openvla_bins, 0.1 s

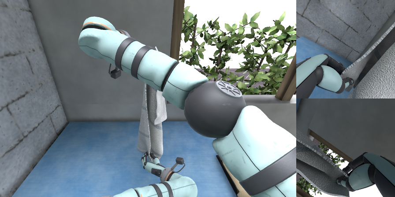R 16 -152 481, 92 10 37, -29 -45 85, 0, tips 16 33 104, 18 44 105, 3 38 105. L 5 250 641, -14 -34 93, 99 -7 12, 0, tips 15 -37 102, 18 -45 105, 8 -46 104. Base. Head 0 26. Camera 1501, 0 -88 -47

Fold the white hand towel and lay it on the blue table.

129 130 127 130 125 131 0 128 128 128 128 128 128 128 128 128 125 129 126 130 130 129 0 128 128 128 128 128 128 128 128 128 128 128 128 128 128
